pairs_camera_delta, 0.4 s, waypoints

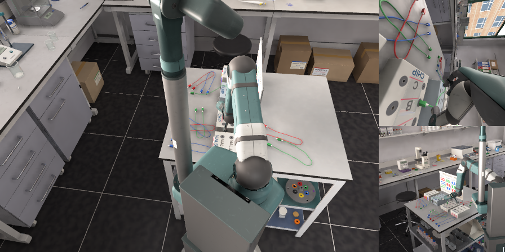R 215 -95 1467, 52 3 85, -68 -59 44, 35, tips 15 12 111, 15 81 112, 6 44 74. Base. Camera 1173, -5 -65 -76

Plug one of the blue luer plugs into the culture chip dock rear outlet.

position x=-44 y=-1 z=-49 rotation rx=-1.6 ry=-8.1 rz=+15.7 grip=-1 thumb thumb_x=+0 thumb_y=+0 thumb_z=+0 index index_x=+0 index_y=+0 index_z=+0 middle middle_x=+0 middle_y=+0 middle_z=+0 | base forward=+0 left=+0 turn_left=+0.0
